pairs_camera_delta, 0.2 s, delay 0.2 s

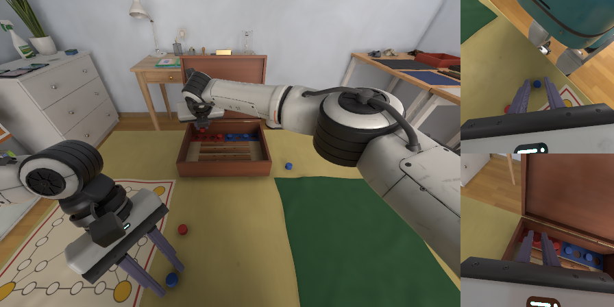R -105 -104 643, -14 15 98, 98 -15 16, 20. L -119 235 331, 35 83 43, -57 55 -61, 36. Base. Head 0 42. Camera 432, 0 -74 -67

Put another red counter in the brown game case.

R: position x=-1 y=+19 z=+33 rotation rx=+0.1 ry=-0.1 rz=+0.1 grip=-20 | L: position x=+5 y=+11 z=+7 rotation rx=+0.1 ry=-0.2 rz=+0.0 | base forward=+0 left=+0 turn_left=+0.0
